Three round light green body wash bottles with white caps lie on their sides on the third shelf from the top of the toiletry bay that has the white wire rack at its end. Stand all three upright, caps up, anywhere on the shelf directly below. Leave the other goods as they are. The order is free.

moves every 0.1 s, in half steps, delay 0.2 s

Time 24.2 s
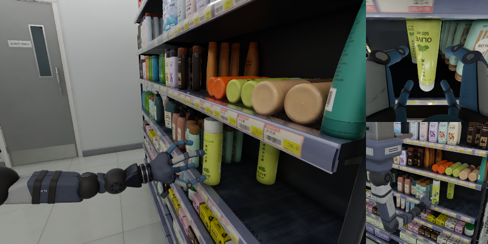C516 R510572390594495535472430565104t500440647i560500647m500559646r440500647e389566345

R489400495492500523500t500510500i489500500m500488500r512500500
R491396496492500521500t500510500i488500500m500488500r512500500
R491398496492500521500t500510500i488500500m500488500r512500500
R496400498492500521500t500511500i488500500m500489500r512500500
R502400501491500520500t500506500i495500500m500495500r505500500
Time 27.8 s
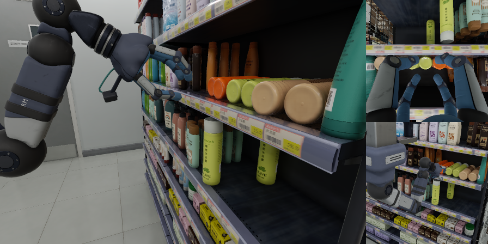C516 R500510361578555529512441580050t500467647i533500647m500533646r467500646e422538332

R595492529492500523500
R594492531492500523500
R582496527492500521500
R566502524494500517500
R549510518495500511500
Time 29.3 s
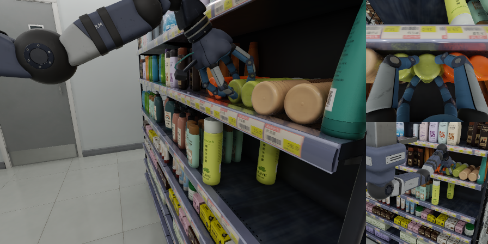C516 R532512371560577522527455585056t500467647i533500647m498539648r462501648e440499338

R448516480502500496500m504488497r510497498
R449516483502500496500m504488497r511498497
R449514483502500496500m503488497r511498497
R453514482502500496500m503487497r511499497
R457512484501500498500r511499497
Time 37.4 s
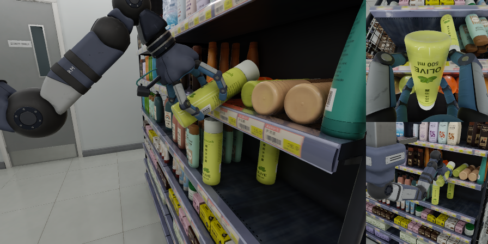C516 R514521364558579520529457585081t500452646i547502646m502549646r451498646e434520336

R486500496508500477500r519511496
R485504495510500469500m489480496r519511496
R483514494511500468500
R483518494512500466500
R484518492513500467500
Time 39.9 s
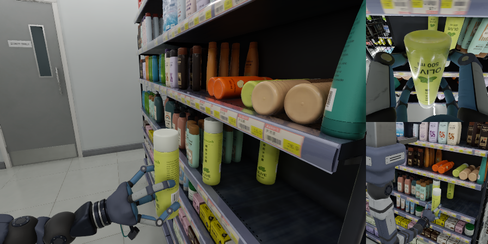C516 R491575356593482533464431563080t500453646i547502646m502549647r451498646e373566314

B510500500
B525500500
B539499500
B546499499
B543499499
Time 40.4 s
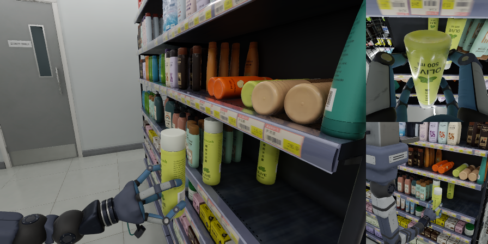C516 R500575359593482533464431563080t500453646i547502646m502549647r451498646e382567317

B531500500
B513500500
hold
hold
hold
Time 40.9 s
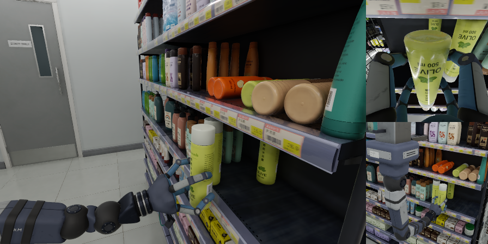C516 R514575364593482533464431563080t500453646i547502646m502549647r451498646e395566322

hold
hold
hold
hold
R514498509502500496500
R527500517503498495500i487494498m490480495
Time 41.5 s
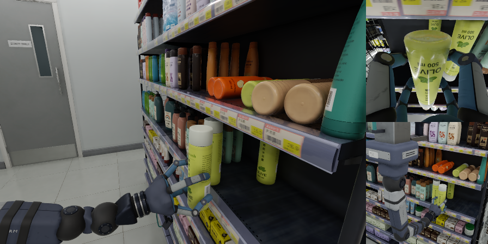C516 R513575363593482533464431563080t500453646i547502646m502549647r451498646e394566321

R546498524
R558498523501500498500
R566498524
R564500523
R555502519
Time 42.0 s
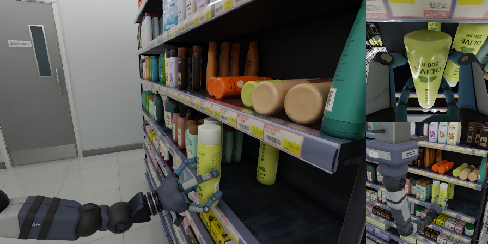C516 R521575368592479533461432562079t500453646i547501646m503548646r451498646e405564325

R542506515
R528510511
R517512506
R507514503
R504514502
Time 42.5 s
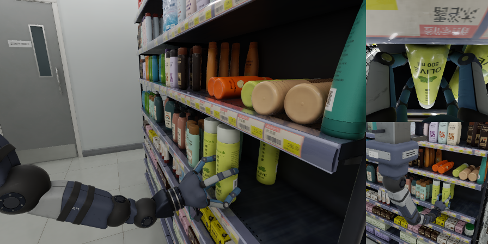C516 R534577372592478533461432562079t500453646i547501646m503548646r451498646e422556331

hold
R498510499
hold
hold
R500498500500500500500
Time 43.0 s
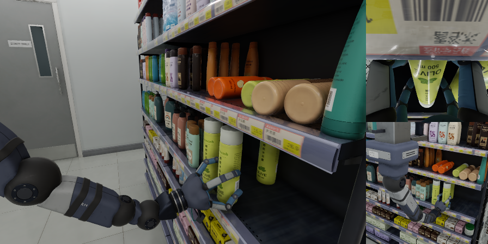C516 R535578373592478533461432562079t500454646i546502646m502549646r451499647e426554333

hold
hold
hold
R500498500500500500500
hold
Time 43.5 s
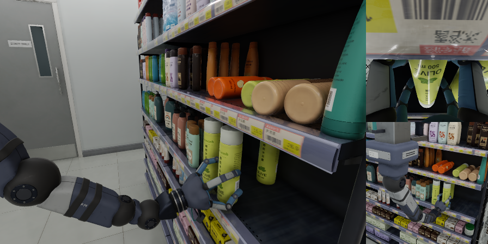C516 R536578373592478533461432562079t500454646i546502646m502549646r451499647e426554333

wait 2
Rt499508499i489497498m493480496r519507496
R500500500t500504500i494497500m497490499r509503499
Rt500500499i500499500m499500500r500501500
Rt500499500i501500500m500501500r499500500
Rm499501500r499501500
Ri500499500r499501500
Rt500499500i501499500m499501500r498501500
Rt500494500i506499500m499505500r495501500
Rt500489500i511497500m497510500r490502500
Rt500488500i512497500m497511500r490502500
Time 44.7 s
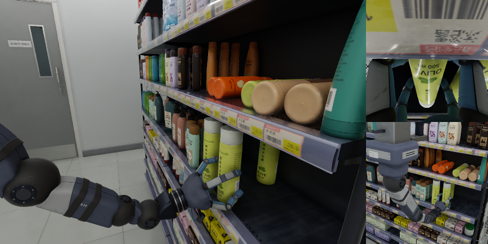C516 R536578373592479533461432562084t500452646i548503647m503552646r449498647e426554333

Rt500493500i507498500m498506500r494501500
Rt500498500m500501500r499500500
Rm500498500r501500500
R488502497
R471504491
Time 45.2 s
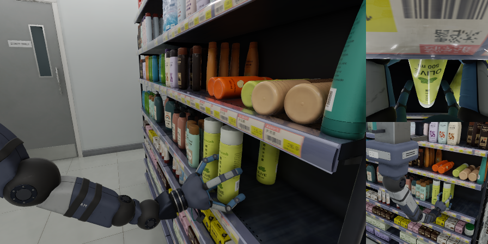C516 R536578373592478533461432562106t500440646i560500647m500562647r439500647e426554333

R451504482
R438494476
R438482478498500508500
R447468482495500520500
R457452484493500525500t500502500i498500500m500497500r502500500
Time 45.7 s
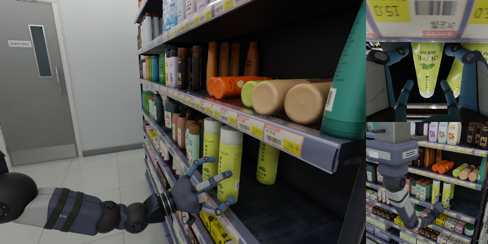C516 R526578369592479533462432562104t500440646i560500647m500560647r440500647e412561328

R463438485490500526500t500506500i494500500m500494500r506500500
R468424487490500526500t500509500i491500500m500491500r509500500
R479408493491500524500t500511500i489500500m500489500r511500500
R486396496492500523500t500511500i488500500m500488500r511500500
R490392498492500523500t500511500i488500500m500488500r512500500
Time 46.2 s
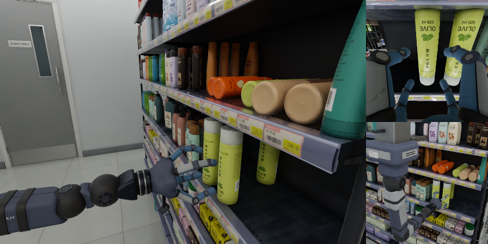C516 R514565365594503534478429567094t500445646i555500647m500555647r445500647e393567321

R491394496492500523500t500511500i488500500m500488500r512500500
R496394498493500521500t500511500i488500500m500488500r512500500
R500396500493500521500t500503500i495500499m500495499r505500499
R504396502492500523500i499500500m500499500r501500500
R505396503492500523500t500502500i498500500m500498500r502500500
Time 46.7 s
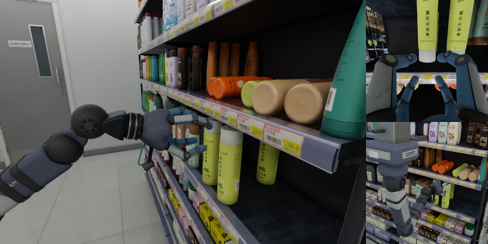C516 R511538364591525533492432573059t500463646i538500647m500538647r462500647e405564325

R507396503492500523500i495500499m500496499r505500499
R505412503493500519500t500500501i499500500m500499500r501500500
R504450502t500501500i499500500m500499500r502500500
R500484500498500504500t500504499i495500499m500495499r505500499
R500500500t500501499i500500501m500500501r500500501
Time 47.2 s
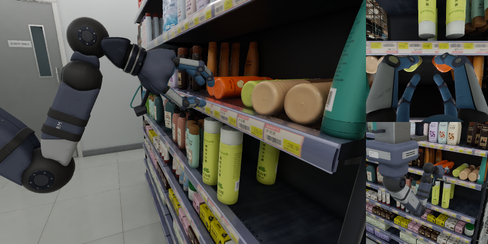C516 R512512364585543531505436577052t500466647i533500646m500533646r467500646e435547336

Rt500501500i501500500r499500500
Rt500499501m500502501
Ri501500500
R500500500
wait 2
B498498500
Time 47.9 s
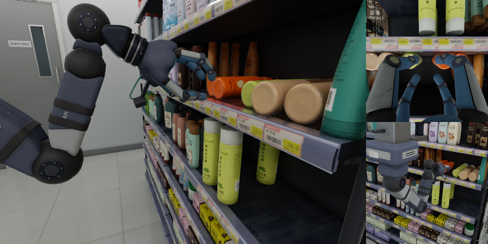C516 R512510364584545530506437577050t500467647i533500646m500533647r467500646e437545337

B489492500
R499500497 B476484500
B464476501
B459472501
B461473501
B469478500
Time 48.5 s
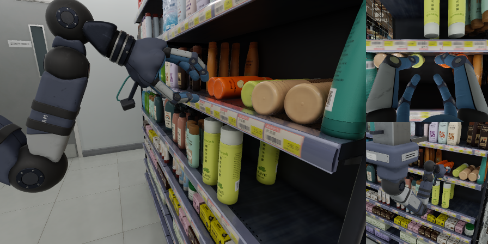C516 R505510355584545530506437577050t500467647i533500647m500533647r467500646e431545328

B481487500
hold
hold
hold
hold
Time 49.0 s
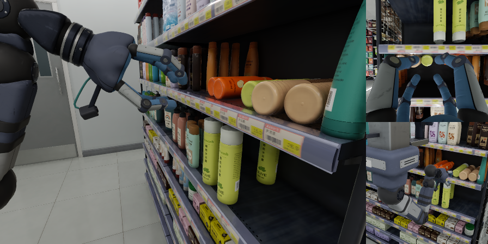C516 R495510341584545531506437577050t500467647i533500647m500533647r466500646e421545314

hold
R521498508497500505500
R546496515497500512500
R570492524494500517500
R584494528492500523500
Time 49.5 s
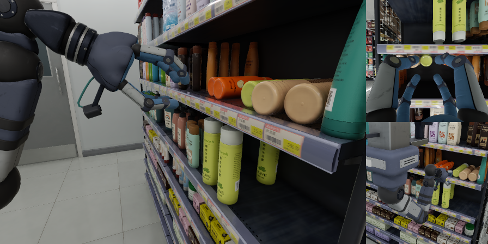C516 R497510342583547530507438578050t500467647i533500647m500533647r467500646e423544315

R591492532491500524500
R592490530491502524500
R592492530491502524500
R591492532492500523500
R579496528493500519500
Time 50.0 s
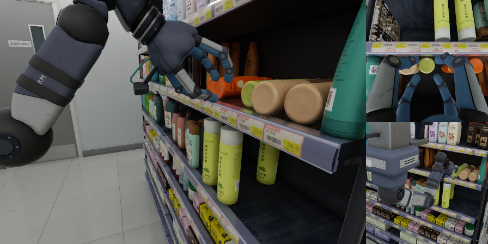C516 R519509350572565526519446582050t500467647i533500647m500533647r466500646e437523320

R562500523494500517500
R545510517497500512500
R533516513497500507500
R517524506
R506524501r501501500
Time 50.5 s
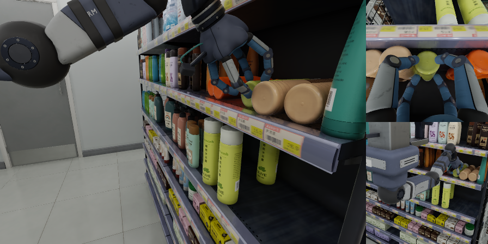C516 R538509356559578521528455585050t500467647i533500647m500533647r466500646e446494324

R498524499
R496522498m500496499r504500500
R490520498r505499500
R481518493m500494499r506499500
R466516488499500502500m501492499r508498500
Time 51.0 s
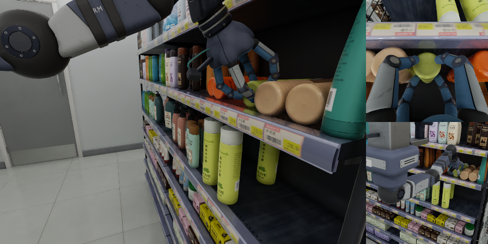C516 R540512357559578521528455585054t500467647i533500647m500537647r463501647e447493324

R452516484501500498500r510497499
R447516482501500498500m502490498
R449516482501500498500m502490498r511497498
R449516482502500496500m501489498r512497497
R449516482502500496500m501489497r512497497
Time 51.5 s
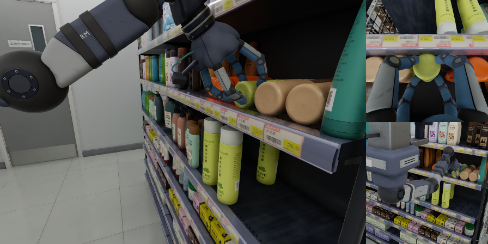C516 R531512354562575522526453584054t500467647i533500647m500537647r462501648e443510322

R453514482502500496500m501489497r513497496
R458512485501500498500m501488497r513498496
R466510488500500500500m501488497r513498496
R474508490t500498500i501501500m501490497r511499497
R485504495t500495500i505501500m499495497r506500497
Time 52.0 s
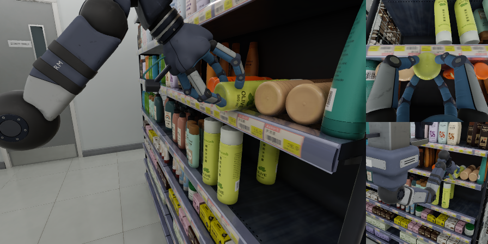C516 R520512350567570524523449583052t500467647i534499647m501535647r465499647e438521320

R495502497t500492500i508500500m498501498r500502498
R498500499t500490500i511500500m498507499r494502499
R498500499t500489500i511500500m498512500r488502500
R497500501t500489500i511500500m499516500r484501500
R499496502t500489500i511500500m500517501r482501501
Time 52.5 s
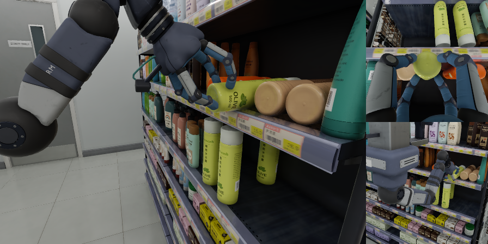C516 R517512349567570524523450583061t500459647i541500647m500536645r465499645e438522320

Rt500490500i511500500m500514501r485500501
Ri507500500
Rr496500500
hold
R503500499
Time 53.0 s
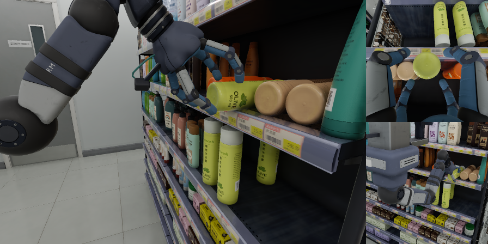C516 R517511349566571524523450583097t500443647i556500647m500556647r444500647e438521321

R508500502
R517500506
R524500509
R529500509
R536498513
R542498515t500501500i499500500m500498500r502500500
